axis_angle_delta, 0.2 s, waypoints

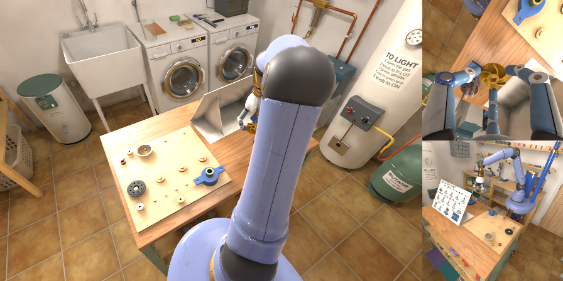R 417 -291 208, 0 1 -100, 98 20 0, 51, tips 0 -33 147, 30 17 146, -29 17 146. Base. Head -29 49. Camera 9 114 754, 58 -32 -75, -48 -88 0

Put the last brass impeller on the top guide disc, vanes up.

position: 1.4 -9.9 2.0; rotation: -0.11 -0.11 0.99 4.3; gripper: 3.6; thumb: 0.0 0.6 -0.2; index: -0.8 -0.5 -0.3; middle: 0.8 -0.4 -0.2
base: 0.0 0.0 0.0
head: 0.2 0.0
